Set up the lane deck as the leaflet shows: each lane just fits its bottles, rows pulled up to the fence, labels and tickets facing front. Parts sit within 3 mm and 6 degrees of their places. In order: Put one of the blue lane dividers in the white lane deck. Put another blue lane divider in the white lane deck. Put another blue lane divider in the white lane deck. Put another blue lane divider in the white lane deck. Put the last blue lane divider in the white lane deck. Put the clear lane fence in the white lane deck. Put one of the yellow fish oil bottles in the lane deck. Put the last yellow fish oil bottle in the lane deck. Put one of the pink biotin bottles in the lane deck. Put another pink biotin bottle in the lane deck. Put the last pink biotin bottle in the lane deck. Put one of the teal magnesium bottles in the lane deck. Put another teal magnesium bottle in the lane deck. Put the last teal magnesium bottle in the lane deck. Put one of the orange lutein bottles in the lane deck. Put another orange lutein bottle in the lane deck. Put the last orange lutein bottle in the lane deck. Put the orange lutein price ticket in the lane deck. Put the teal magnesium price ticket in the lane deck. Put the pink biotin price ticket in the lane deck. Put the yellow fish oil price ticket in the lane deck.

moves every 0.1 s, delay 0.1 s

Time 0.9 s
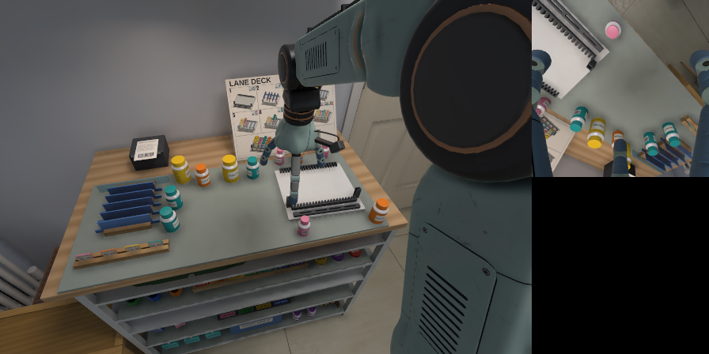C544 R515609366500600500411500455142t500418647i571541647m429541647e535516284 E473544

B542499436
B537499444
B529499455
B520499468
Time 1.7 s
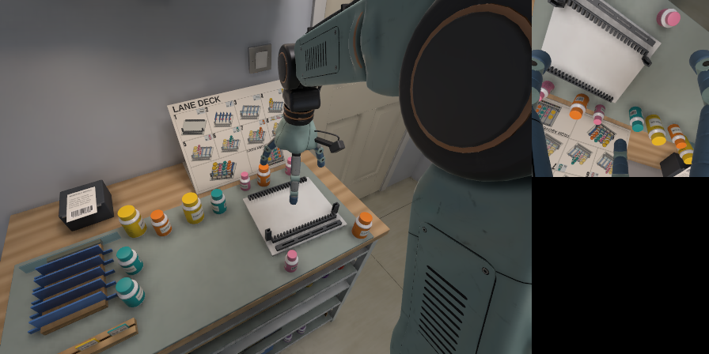C544 R515609366500600500411500455142t500418647i571541647m429541647e534516286 E473544

hold
hold
hold
hold
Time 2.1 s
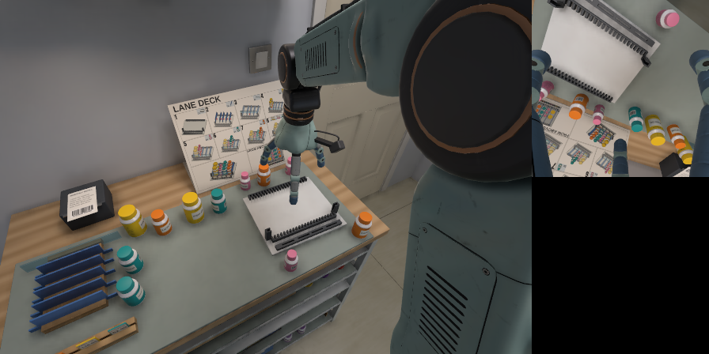C544 R515609366500600500411500455142t500418647i571541647m429541647e534516286 E473544

E504501
E523507
E549515
E568522
E567521
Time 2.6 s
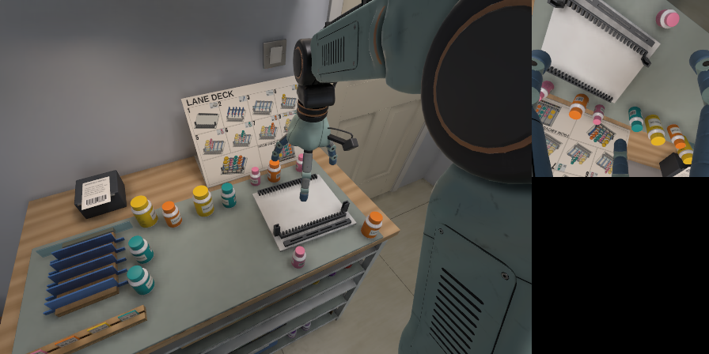C545 R526609364500600500407500462142t500418647i571541647m429541647e539515283 E478545

E546514
hold
hold
hold
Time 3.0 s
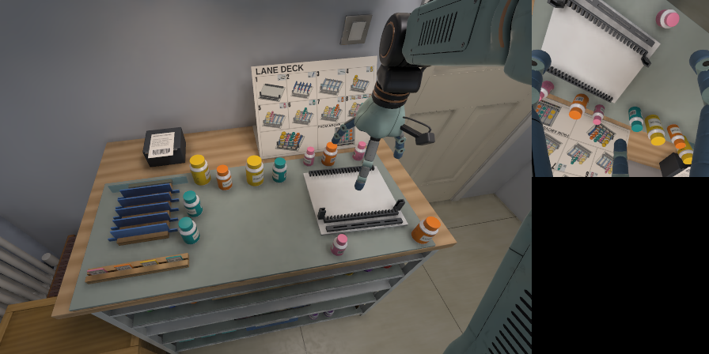C550 R555607355500600500401500484142t500418647i571541647m429541647e549514273 E491549

hold
hold
hold
R498496500t500507500i494497500m506497500
R495492499t500512500i490494500m510494500
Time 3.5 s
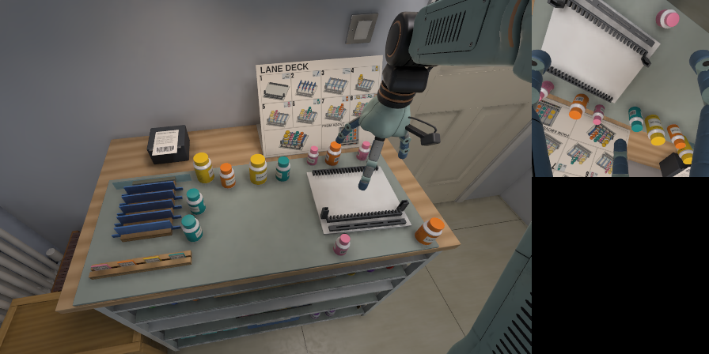C550 R556607355500600500401500485142t500418647i571541647m429541647e550514273 E491550

R489489498500501500500t500511500i490494500m510494500
R481489498500502500500t500509499i491495499m509495499
R473491498500503500500t500506500i491495500m509495500
R466493497500504500500t500505500i490495500m510495500
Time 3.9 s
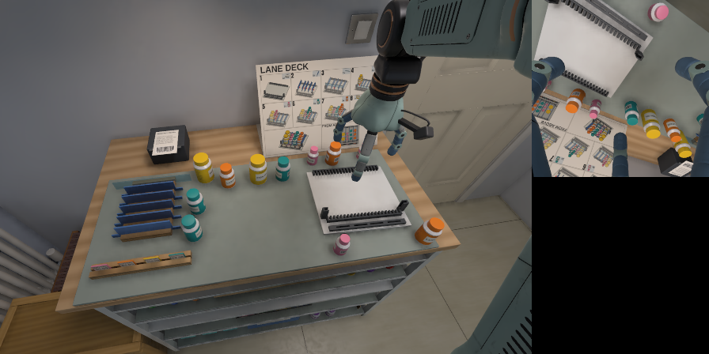C550 R550603354500600500401500487118t500432647i558533647m442533647e549513271 E491550

R462495496500507500500t500505500i490494500m510494500
R460498496500509501500t500507500i490494500m510494500
R458500496500511501500t500508500i490494500m510494500
R459502496500513500500t500508500i490494500m510494500
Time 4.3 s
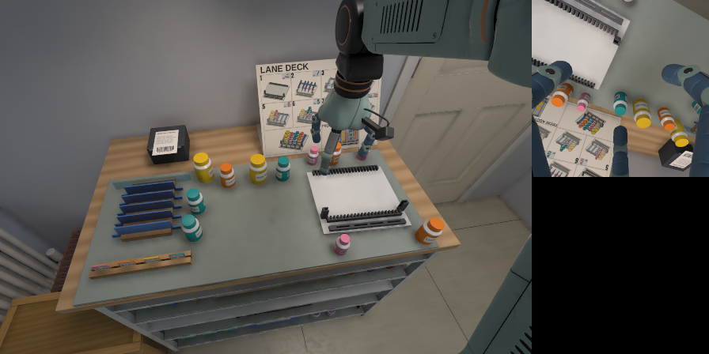C550 R533601353500600501400500499095t500440647i546527647m454527647e546513269 E491550

R458502496500515501500t500508500i490494500m510494500
R458502495500515501500t500508500i490494500m510494500
R459503495499515501500t500509500i489494500m511494500
R458504496499515501500t500511500i489494500m511494500
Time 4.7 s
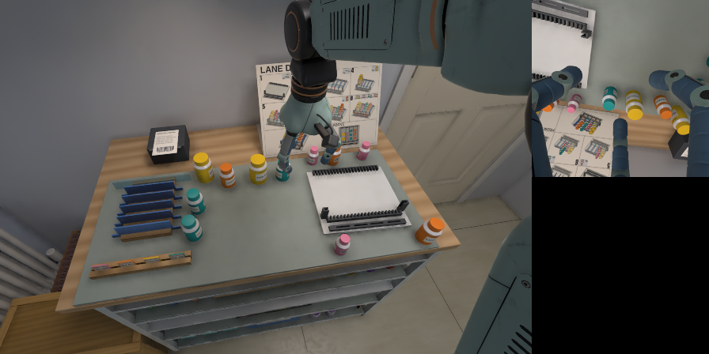C550 R515602351501600500402501521071t500450647i534520647m466520647e543514271 E491550

R459504497500515501500t500512500i489494500m511494500
R458505496500515501500t500512500i489494500m511494500
R458506495500515500500t500512500i495497500m505497500
R459506496500514500500t500513500i495497500m505497500
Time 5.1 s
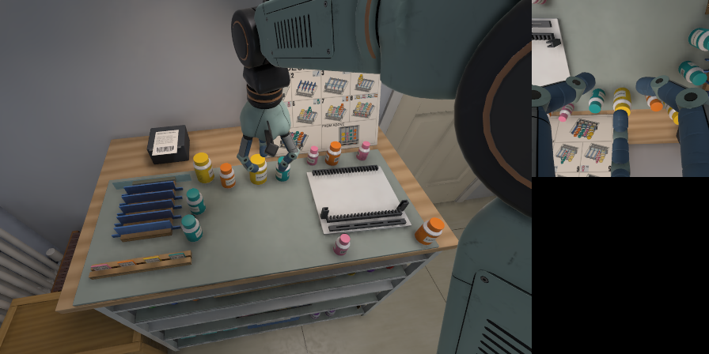C550 R496604349501600500409501542042t500464647i522513647m478513647e537516275 E491550

R459506496500515501500t500513500
R459507496500515501500t500505498i490494496m510494496
R460508496500515501500t500504500i499499500m501499500
R460509496500515501500
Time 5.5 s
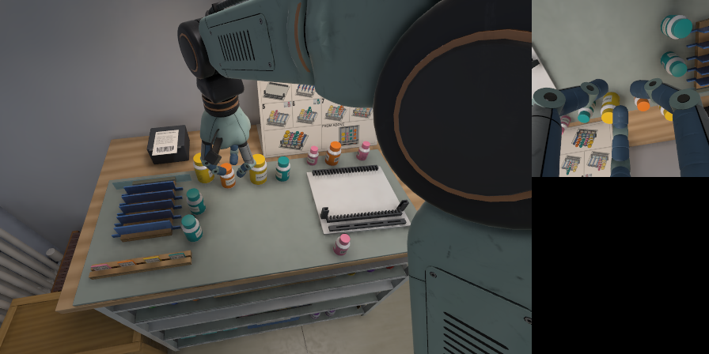C550 R478607347501600500421501562024t500477646i515509645m485509646e529519279 E491550

R460510496501515501500
R459511496501515501500t500501500
R460512496500514501500
R461513497500514500500
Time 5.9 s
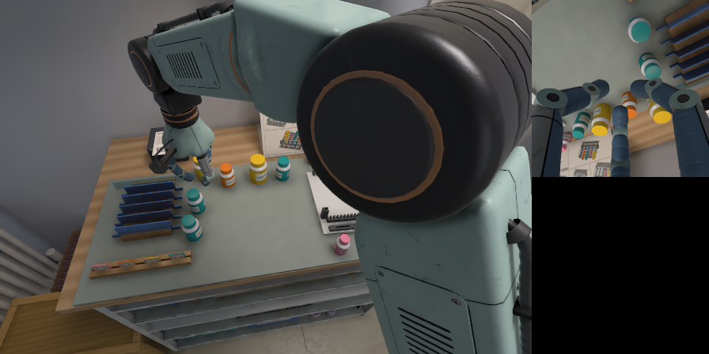C550 R460611345500600500437500578026t500478647i518510647m482510647e520525283 E491550

R461515497500515500500
R461516496500515501500
R462517496500515501500
R462519496500515501500
